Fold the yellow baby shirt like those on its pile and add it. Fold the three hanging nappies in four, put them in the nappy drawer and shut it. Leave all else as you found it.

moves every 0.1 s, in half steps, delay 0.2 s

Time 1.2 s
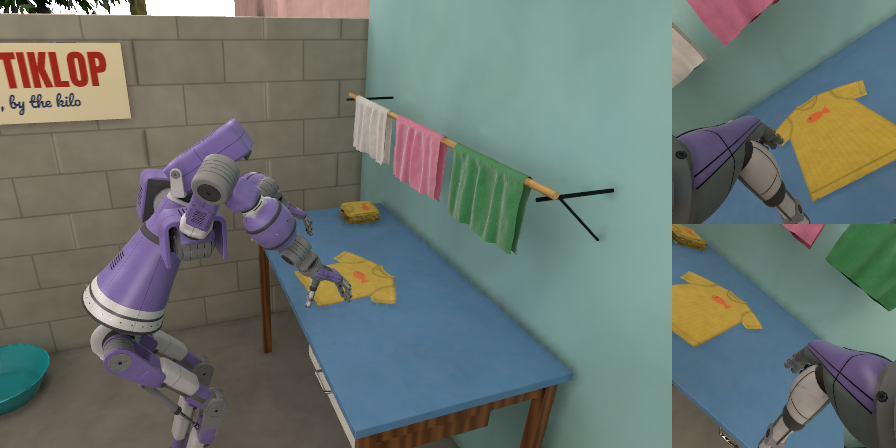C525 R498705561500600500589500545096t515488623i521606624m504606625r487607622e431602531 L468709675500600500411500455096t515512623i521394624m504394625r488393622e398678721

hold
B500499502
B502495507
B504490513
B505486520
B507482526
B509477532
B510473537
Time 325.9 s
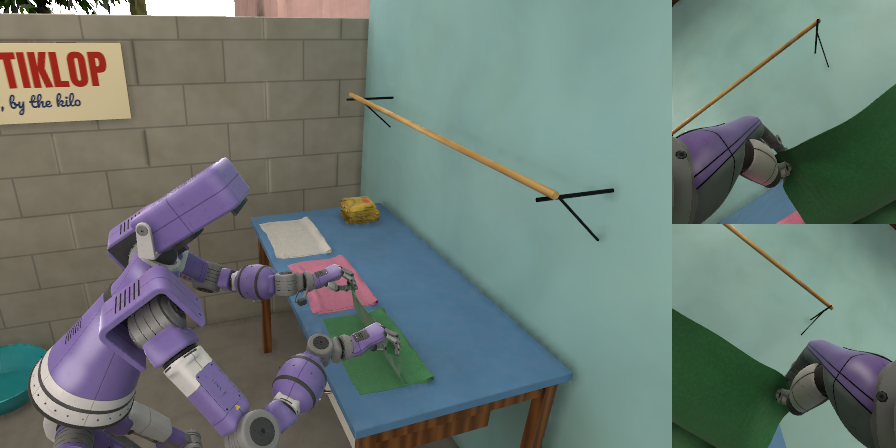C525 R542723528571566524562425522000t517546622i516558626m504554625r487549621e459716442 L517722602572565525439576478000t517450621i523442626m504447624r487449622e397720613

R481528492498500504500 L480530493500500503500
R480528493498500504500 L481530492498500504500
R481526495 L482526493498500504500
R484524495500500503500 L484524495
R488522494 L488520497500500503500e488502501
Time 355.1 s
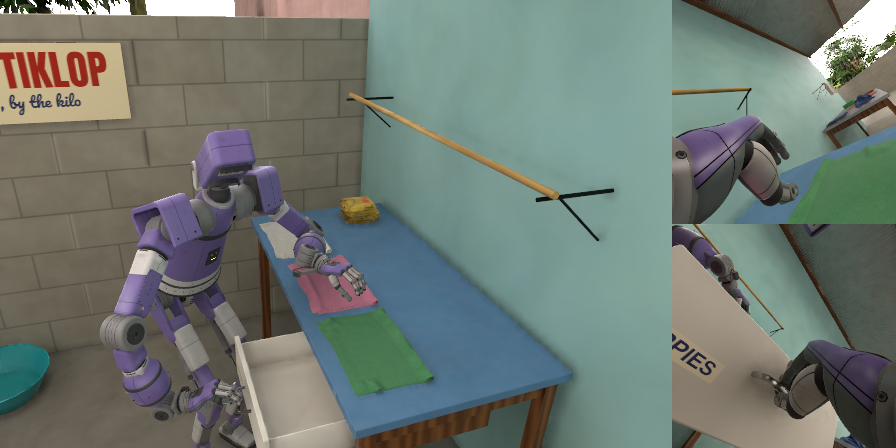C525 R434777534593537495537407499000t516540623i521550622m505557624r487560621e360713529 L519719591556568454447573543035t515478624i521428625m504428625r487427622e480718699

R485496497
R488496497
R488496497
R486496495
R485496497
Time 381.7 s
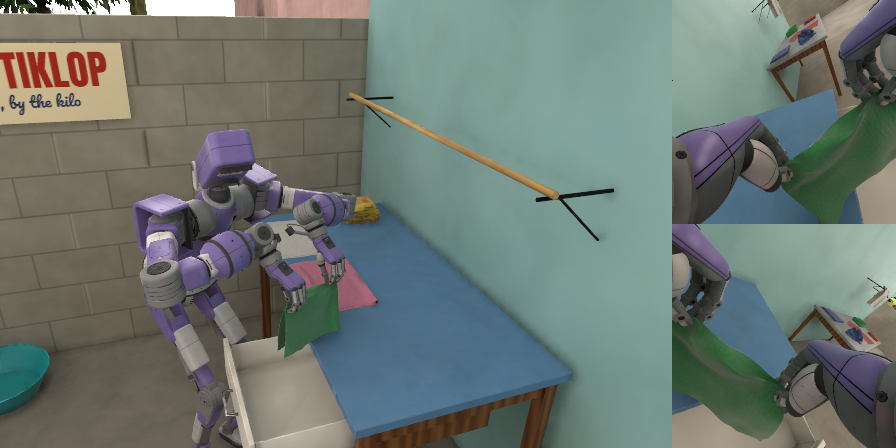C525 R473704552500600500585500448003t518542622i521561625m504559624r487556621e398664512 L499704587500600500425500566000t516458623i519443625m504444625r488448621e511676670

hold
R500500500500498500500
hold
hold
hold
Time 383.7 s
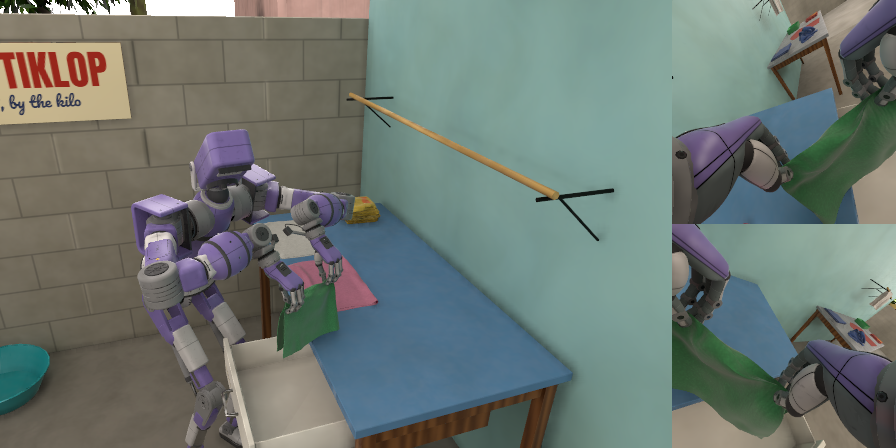C525 R472704552500600500587500450003t518542622i521561625m504559624r487556621e397664510 L497704588499600500423499564000t516458623i519443625m504444625r488448621e508676670

B495484514
B494482515
B494479517
L499500498 B493478519
B493476521
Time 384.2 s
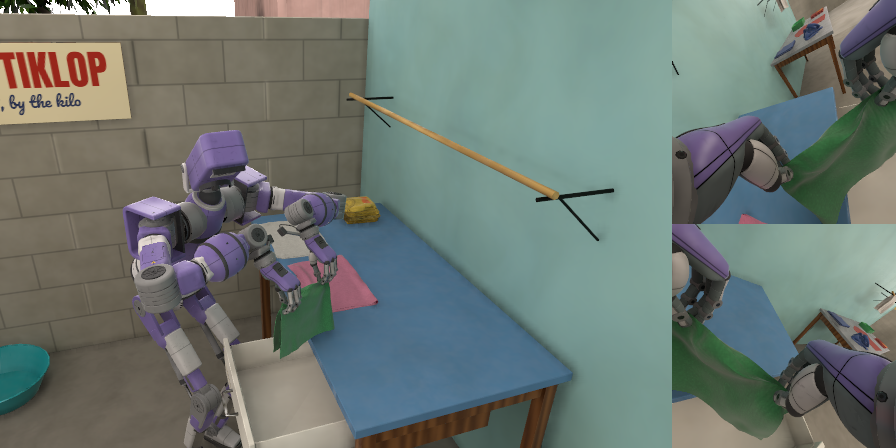C525 R470704551500600500589500454003t519542622i521561625m504559624r487556621e397664507 L493704588499600500421499561000t516458623i519443625m504444625r488448621e501676671

B492474523
B491472524
B491470526
B491469526
B490468527
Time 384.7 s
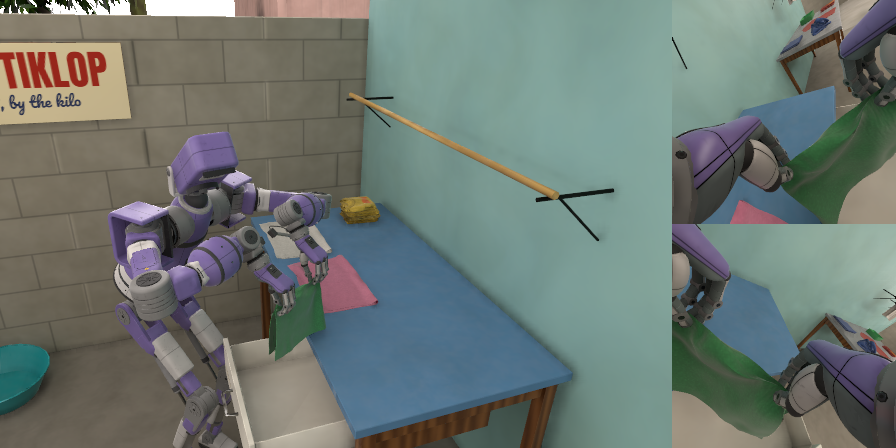C525 R465704549500600500593500462002t519542622i521561625m504559624r487556621e396664497 L485704587499600500415499553000t516458623i519443625m504444625r488448621e483676671

B490467529
B489465531
B489464531
B489463531
B489462532
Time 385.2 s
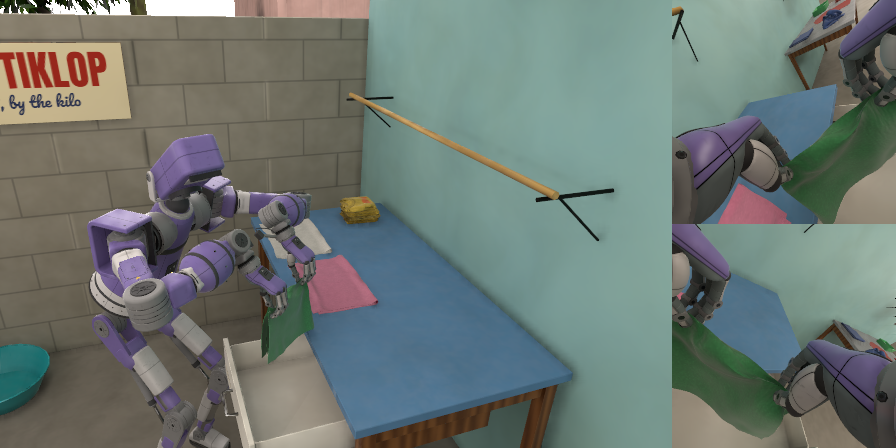C525 R459704546500600500596500473002t519543622i521561625m504559624r487556621e397664486 L475704586499600500410499544000t516458623i519443625m504444625r488448621e464676669

B488461534
B488460534
Rm500492497 B488460534
B488460534
B488460535
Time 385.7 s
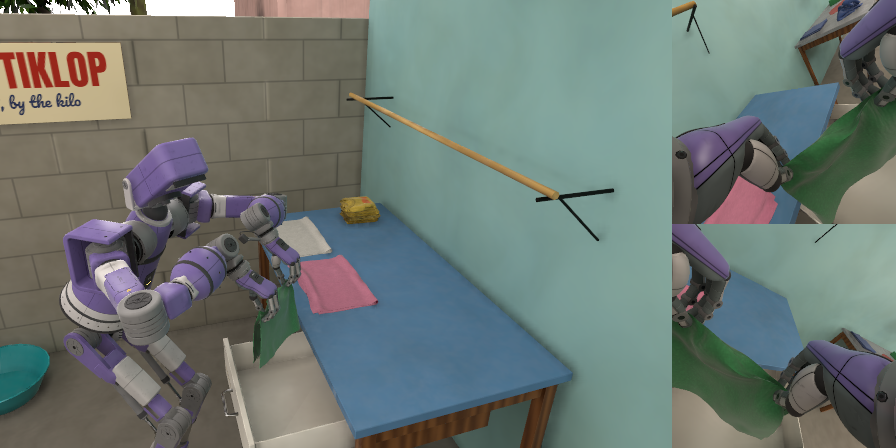C525 R453704541500600500599500485002t519543622i521561625m504558624r487556621e399664474 L463704583499600500405499532000t516458623i519443625m504444625r488448621e442676663

Rr500499500 B488460535
Rt500525487 B488459535
B488459535
B488459535
B488459535
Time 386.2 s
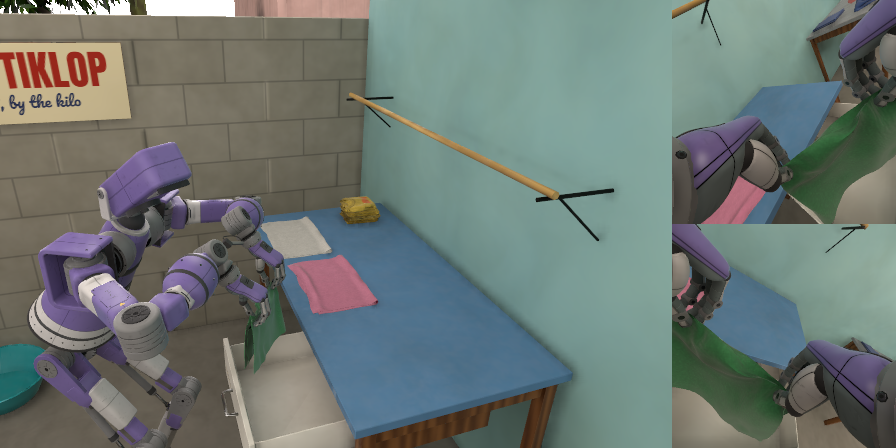C525 R448704536500600500600500497002t520543622i521561625m504558624r487555621e402664464 L453704579499600500402499521000t516458623i519443625m504444625r488448621e425676657

B488460534
B488461534
B488461534
B489462533
B489463531
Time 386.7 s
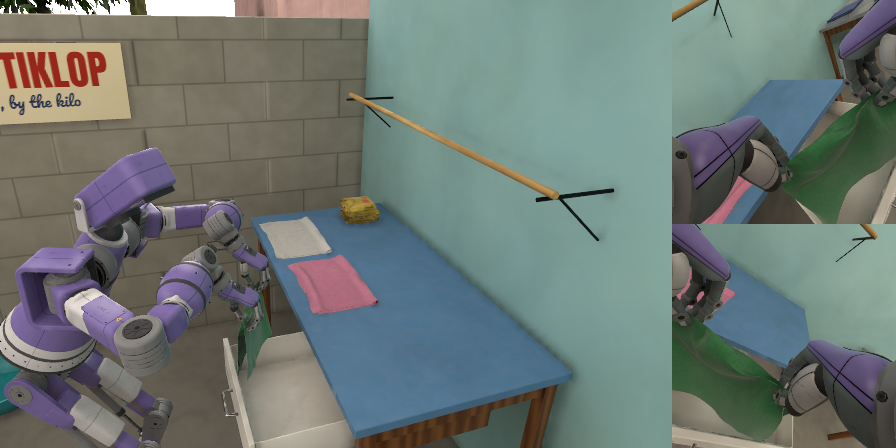C525 R443704530500600500600500510001t520543622i521561625m504557624r487555621e406664453 L443704573499600500400499508000t516458623i519443625m504444625r488448621e405676647

B489465530
B489465530
B490467529
B491468527
R501500502 B491469526
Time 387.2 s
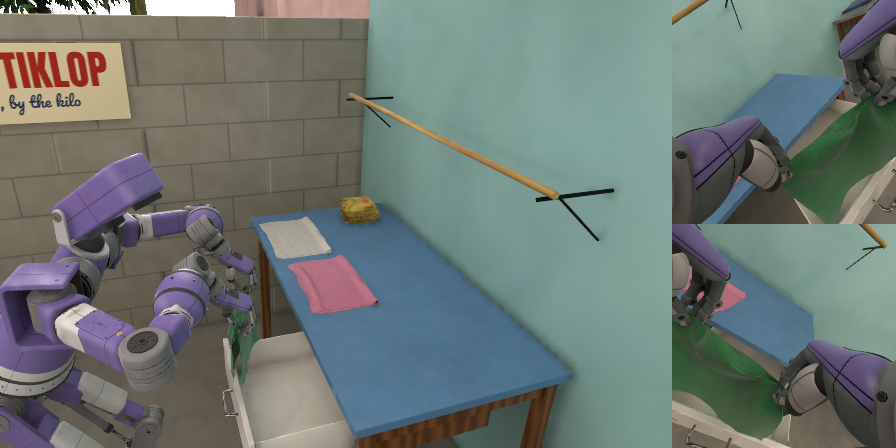C525 R439704523500600500597500523001t521543622i521561625m504557624r487555621e413664441 L433704566499600500400499495000t516458623i519443625m504444625r488448621e384676633

B491471525
B491474523
B492475522
B493477520
B493478519
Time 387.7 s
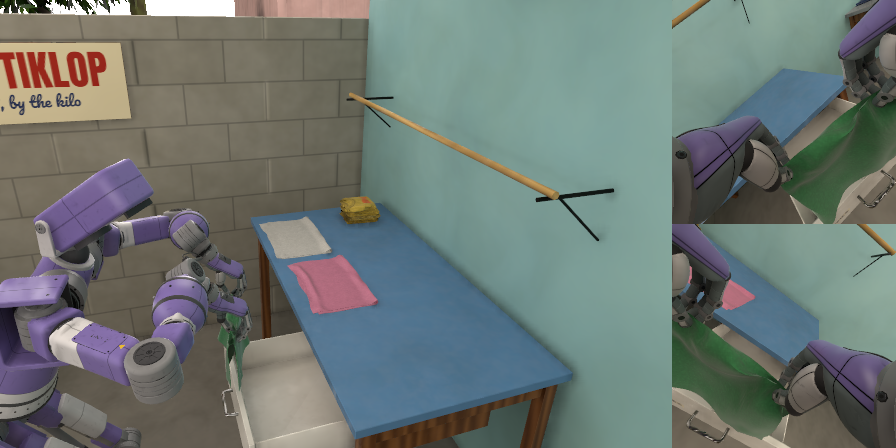C525 R437704518500600500595500532001t521543622i521561625m504557624r487555621e419664434 L427704560499600500401499486000t516458623i519443625m504444625r488448621e372676623

B494480517
B495483515
B495485513
B496487511
B496489509
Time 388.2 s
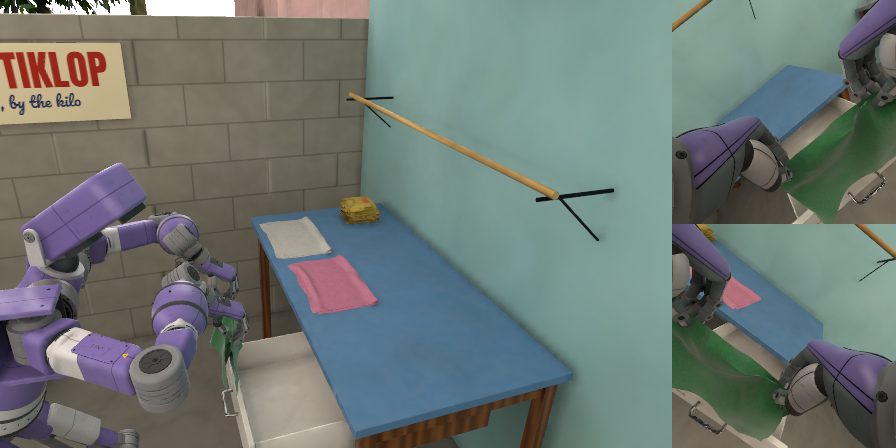C525 R436704514500600500593500538001t521543622i521561625m504557624r487555621e423664430 L423704556499600500402499479000t516458623i519443625m504444625r488448621e365676615

Ri499481493 B497491507
B498494506
B499496504
Rt498525487r500499500
hold
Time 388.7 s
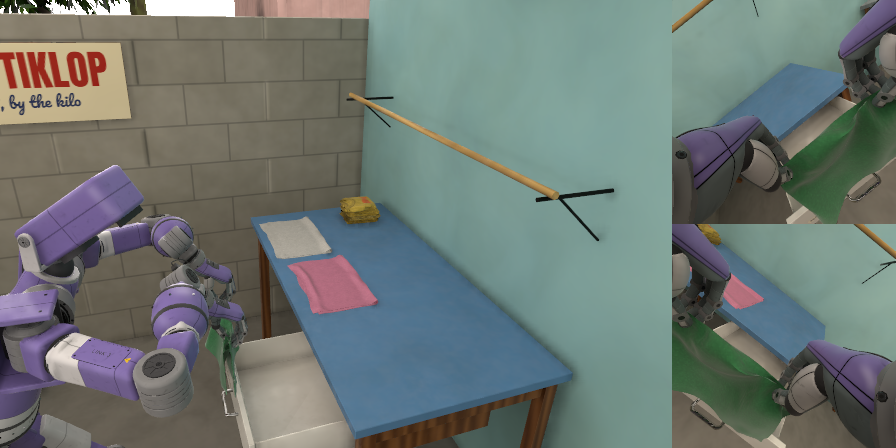C525 R435704513500600500591500541001t521543622i521561625m504557624r487555621e425664428 L421704554499600500403499476000t516458623i519443625m504444625r488448621e362676612

hold
hold
hold
hold
hold
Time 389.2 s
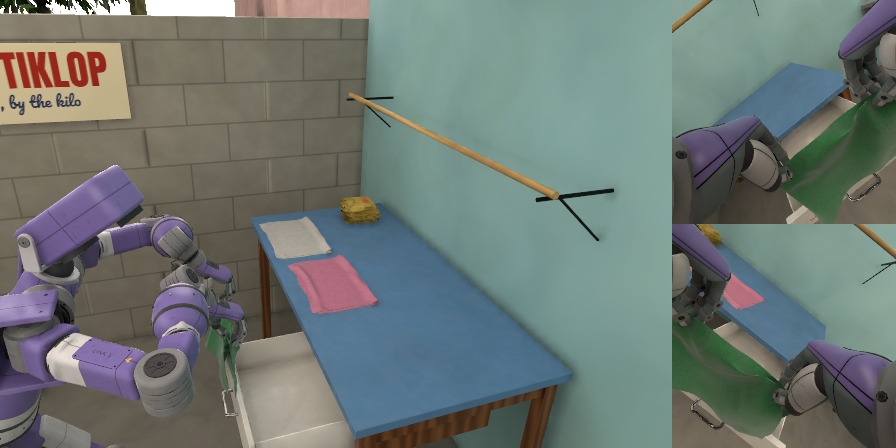C525 R435704513500600500591500541001t522543622i521561625m504557624r487554621e425664428 L421704554499600500403499476000t516458623i519443625m504444625r488448621e362676612

hold
Rm501493497
hold
Rm500493497
hold
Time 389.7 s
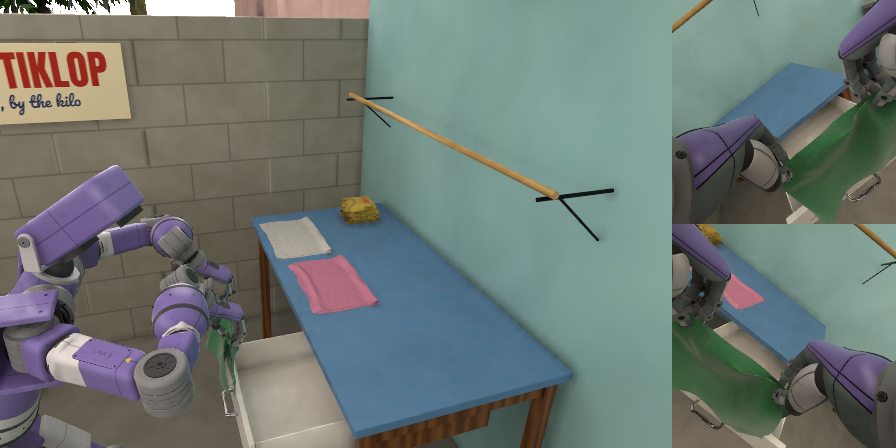C525 R435704513500600500591500541001t522543622i521561625m504557624r487554621e425664428 L421704553499600500403499476000t516458623i519443625m504444625r488448621e362676612

hold
hold
hold
hold
hold
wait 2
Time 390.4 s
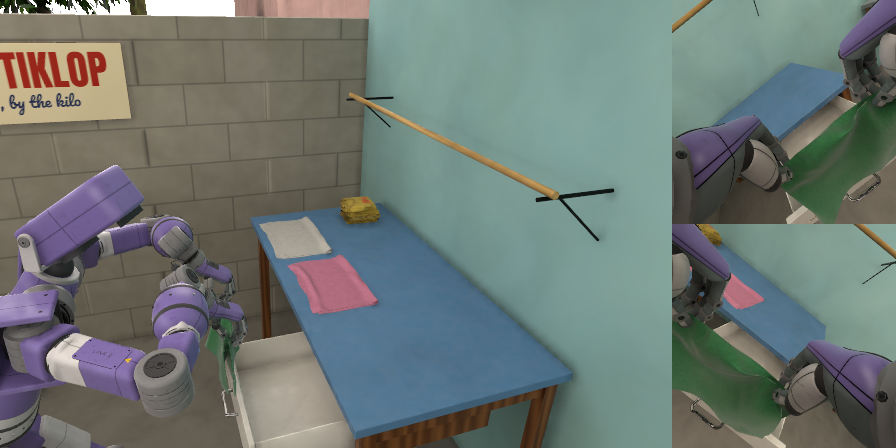C525 R435704513500600500591500541001t522543622i521561625m504556624r487554621e425664428 L421704553499600500403499476000t516458623i519443625m504444625r488448621e362676612

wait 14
R496502498 L496502498
R492506496500500503500 L492506496500500503500
R488512494498500504500 L488512494499500506500
R482516493496500505500 L484516492499500506500
R480520493498500507500 L478520492498500507500
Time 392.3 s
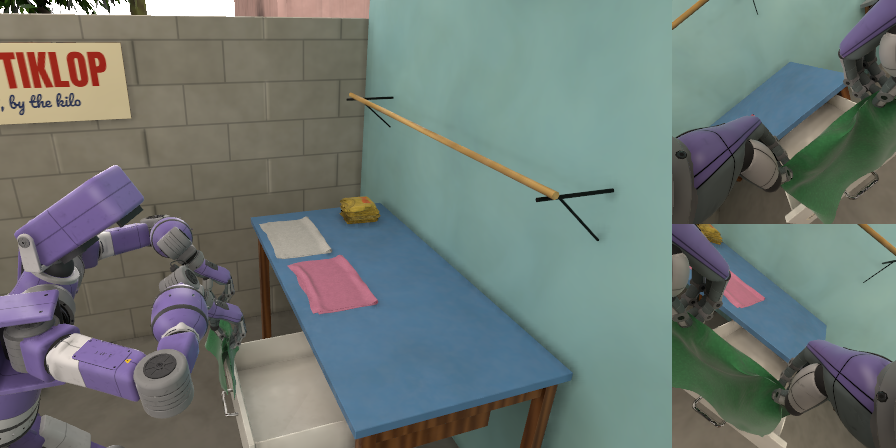C525 R434705512499600499591501541001t522543622i521561625m504556624r487554621e425664427 L420705553498600500403498476000t516458623i519443625m504444625r488448621e362676612

R478522492496500508500 L477524490498500507500
R480524490496500508500 L480526490498500507500
R481526492498498507500 L480528490498500507500
R484528492499500506500t498525487 L482528493499500506500
R488528494498500504500 L488526494
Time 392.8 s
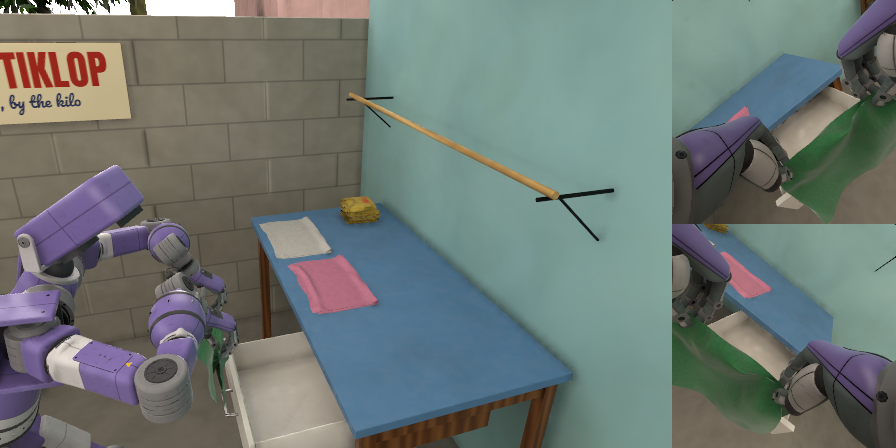C525 R428711510493600496591508541000t522543622i521561625m504556624r487554621e424667427 L415711550492600498403492476000t516458623i519443625m504444625r488448621e361679612

R493530498 L493528498
R494532499 L496532498
R497534500 L497536500
R499536498e498514497 L497538500
R499536498e498512497 L499536498
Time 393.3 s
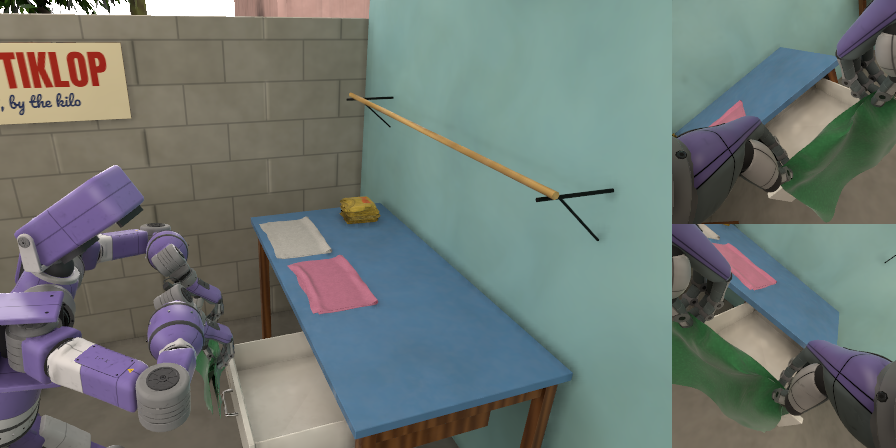C525 R426719509490599495591511541000t522543622i521561625m504556624r487554621e424671426 L412719549490599498403490476000t516458623i519443625m504444625r488448621e360683611

R499536498 L500534500
R500532500 L498530501
R500526500 L498526501
R501518502502500499500 L504518502
R507514502 L507516502e500500500
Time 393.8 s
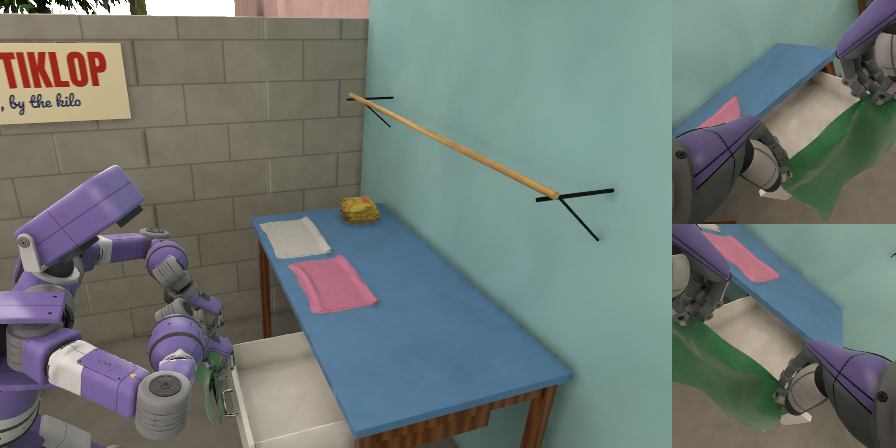C525 R426729509490599495591511541000t522543622i521561625m504556624r487554621e423677426 L412729549490599498403490476000t516458623i519443625m504444625r488448621e357689611

R515510503 L514512505
R520508507500500497500 L520508507500498497500
R526508510502500496500 L527508509501498494500
R530508512502500496500 L530506510501500494500
R534506512504500495500 L533506513502500496500
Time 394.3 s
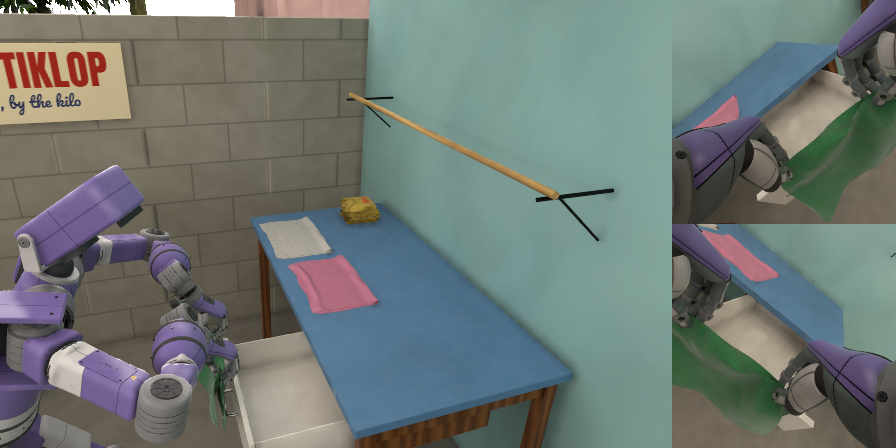C525 R429732510492600496591509541000t522543622i521561625m504556624r487554621e423678426 L415732550491600498403491476000t516458623i519443625m504444625r488448621e357689611

R537506512504500495500 L537506515501500494500
R538506513502500496500e503496508 L538506513501500494500
R537506515501500494500e506496511 L537506512501500494500
R538506513502500493500e503500508 L538506513502500493500
R536508510504500495500 L535508513
